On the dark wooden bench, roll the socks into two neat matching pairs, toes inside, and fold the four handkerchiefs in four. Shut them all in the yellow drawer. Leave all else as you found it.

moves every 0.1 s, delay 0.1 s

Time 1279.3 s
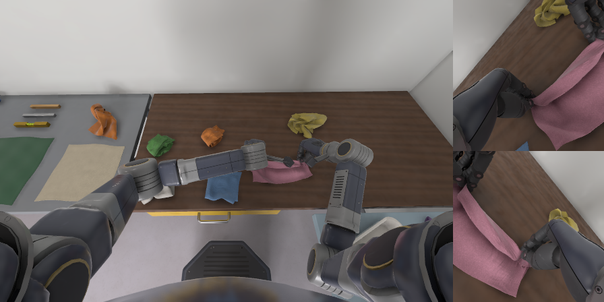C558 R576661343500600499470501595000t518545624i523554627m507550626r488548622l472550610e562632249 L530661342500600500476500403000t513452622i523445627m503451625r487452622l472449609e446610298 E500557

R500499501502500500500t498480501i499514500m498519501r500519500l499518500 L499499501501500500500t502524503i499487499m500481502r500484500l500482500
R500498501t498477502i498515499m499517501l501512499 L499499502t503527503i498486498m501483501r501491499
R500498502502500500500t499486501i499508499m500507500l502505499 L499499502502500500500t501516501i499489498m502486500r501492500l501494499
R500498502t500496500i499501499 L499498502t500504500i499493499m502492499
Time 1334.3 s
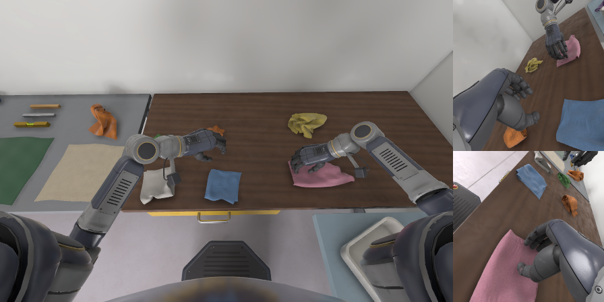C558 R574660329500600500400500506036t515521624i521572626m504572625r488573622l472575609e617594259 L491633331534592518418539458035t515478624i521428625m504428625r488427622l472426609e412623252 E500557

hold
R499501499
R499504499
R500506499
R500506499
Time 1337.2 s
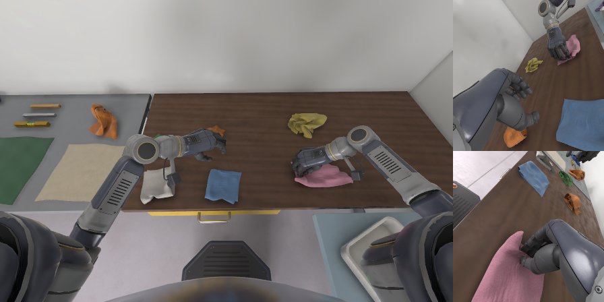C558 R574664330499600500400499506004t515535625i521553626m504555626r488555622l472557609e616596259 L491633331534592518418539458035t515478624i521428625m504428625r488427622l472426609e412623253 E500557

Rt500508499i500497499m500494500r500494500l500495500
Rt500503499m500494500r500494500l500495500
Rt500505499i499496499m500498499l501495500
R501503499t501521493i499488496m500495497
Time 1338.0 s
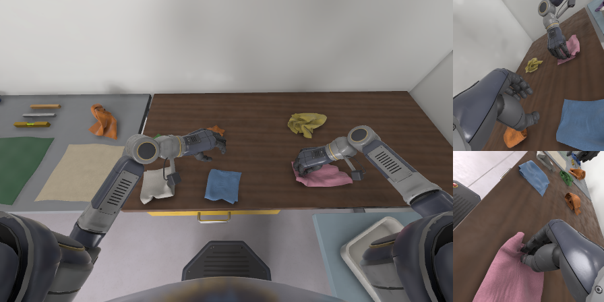C558 R574664329500600500400500506000t515539625i521552626m502551625r488547622l473549609e616596259 L491633331534592518418539458035t515478624i521428625m504428625r488427622l472426609e412623253 E500557

hold
hold
R499502499
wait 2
R499503499
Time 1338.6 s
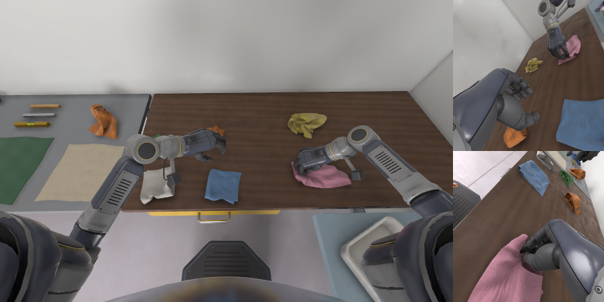C558 R574664330500600500400500506000t514542624i522552626m501550625r488547622l473549609e616596259 L491633331534592518418539458035t515478624i521428625m504428625r488427622l472426609e412623253 E500557

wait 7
R499502499
hold
R499503499
hold
hold
hold
R500500499
R500497499
R500493499
R500490499t507538478i496474487
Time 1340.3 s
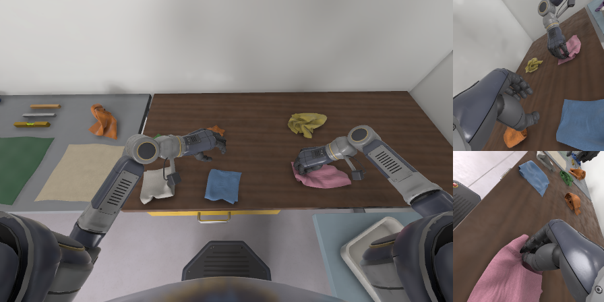C558 R574663329500600500400500506000t514543624i522552626m502550625r488547622l473549609e616595259 L491633331534592518418539458035t515478624i521428625m504428625r488427622l472426609e412623253 E500557

R501488499
R502486499
R502484500
R502483500m503489494
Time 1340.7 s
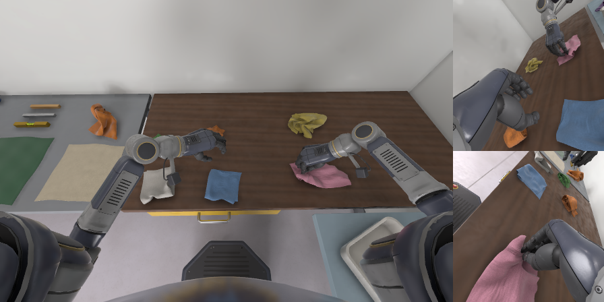C558 R575658329500600500400500506000t513543624i522551626m502550625r488547622l473549609e617593258 L491633331534592518418539458035t515478624i521428625m504428625r488427622l472426609e412623252 E500557

R503482500e505489502
R505481500
R506482499
R506483499
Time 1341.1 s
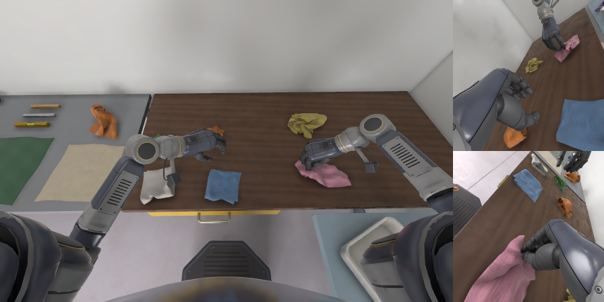C558 R577650330500600500400500506000t513543624i522551626m502550625r488547622l473549609e620589258 L491633331534592518418539458035t515478624i521428625m504428625r488427622l472426609e412623252 E500557

R506485499
R506486500
R505488500
R504491500
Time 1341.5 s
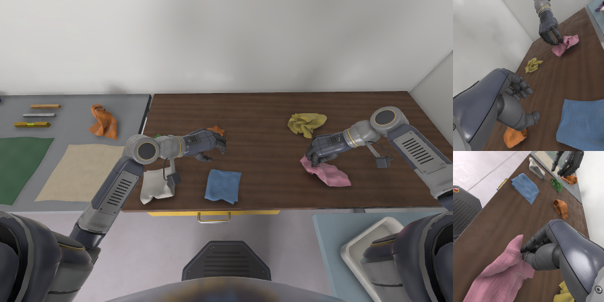C558 R580644330500600500400500506000t513543624i522551626m502550625r488547622l473549609e621587257 L491633331534592518418539458035t515478624i521428625m504428625r488427622l472426609e412623252 E500557

R503492500
R503493499
hold
R500499499
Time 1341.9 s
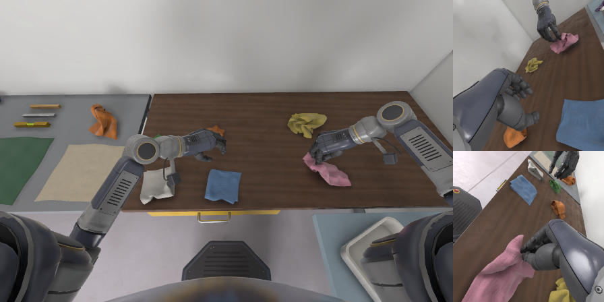C558 R582641330500600500400500506000t513543624i522551626m502550625r488547622l473549609e621586257 L491633331534592518418539458035t515478624i521428625m504428625r488427622l472426609e412623252 E500557

hold
hold
R501496499 L502500498500500499500
R503493499 L505501497
R505491499e503492502 L507501496501501499500
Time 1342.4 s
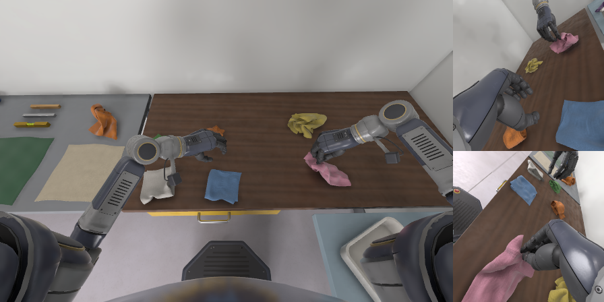C558 R582640330500600500400500506000t513543624i522551626m502550625r488547622l473549609e621585257 L493633330535592518419540458035t515478624i521428625m504428625r488427622l472426609e412624252 E500557

R506490499 L508501496501502499500
R507488500 L509501495501502498500
R507487500 L510501495501502498500
R507485500 L511502495501502498500
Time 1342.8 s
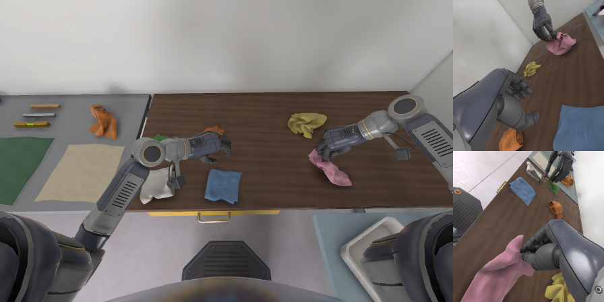C558 R585635330500600500400500506000t513543624i522551626m502550625r488547622l473549609e623582257 L497633329538591518418542461035t515478624i521428625m504428625r488427622l472426609e414625252 E500557

R508483499 L513503495501503497500e503501501
R509481500500500499500 L514503494501503497500e503501502
R509479500 L514502494501503497500
R508478500 L514502494501503497500
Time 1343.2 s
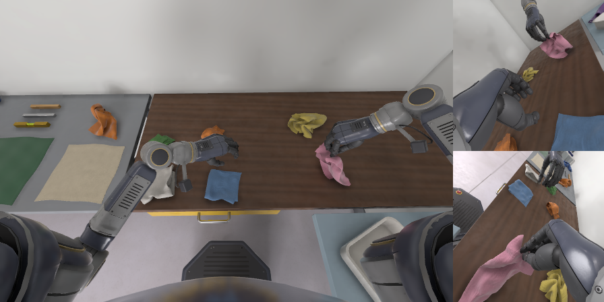C558 R590627331501600500400501506000t513543624i522551626m502550625r488547622l473549609e624578257 L503635327542589518418546465035t515478624i521428625m504428625r488427622l472426609e416625252 E500557

R508478500 L514503495502502497500
R507478500e503486503 L513503495502501497500
R507478500e503484504 L512503495501500496500
R506479500 L511502495501500496500
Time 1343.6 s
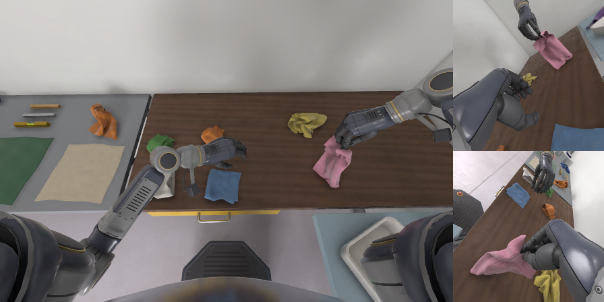C558 R593617331501600500400501506000t513543624i522551626m502550625r488547622l473549609e625572258 L510636325547586519420550467035t515478624i521428625m504428625r488427622l472426609e419627250 E500557

R504481500 L509502496502500497500
R503483500 L508502497501500498500
R503484501 L506502497501500498500
R502486501 L505502497501500498500
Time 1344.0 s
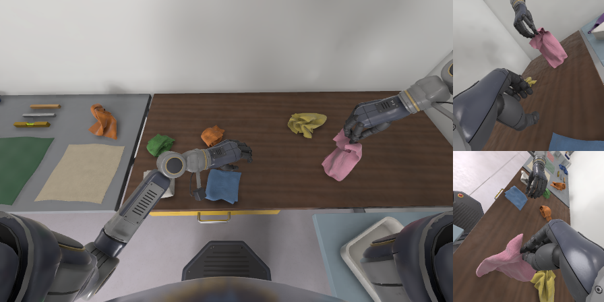C558 R595610332501600500400501506000t513543624i522551626m502550625r488547622l473549609e625568259 L514637324550584520422554468035t515478624i521428625m504428625r488427622l472426609e421628249 E500557

R501488500 L504502498501500498500
R501490499 L504501498
R501491499 L503501498500500499500
R500494499 L501500498500500499500
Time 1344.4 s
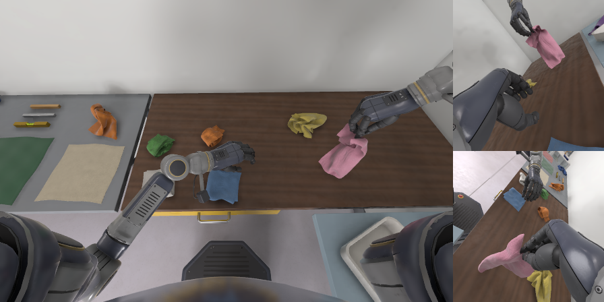C558 R596605332501600500400501506000t513543624i522551626m502550625r488547622l473549609e626567259 L516638323552583521423556469035t515478624i521428625m504428625r488427622l472426609e422628248 E500557

hold
L499499499
hold
hold
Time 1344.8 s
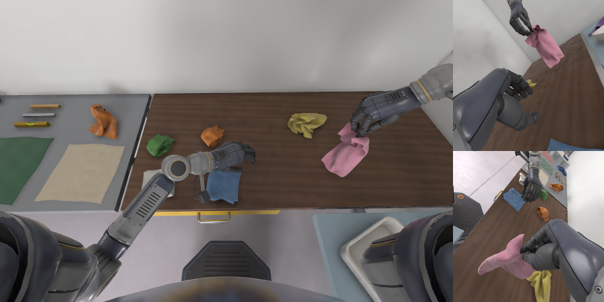C558 R596605332501600500400501506000t513543624i522551626m502550625r488547622l473549609e626566260 L516638323552583521423556469035t515478624i521428625m504428625r488427622l472426609e422628248 E500557

hold
hold
hold
hold
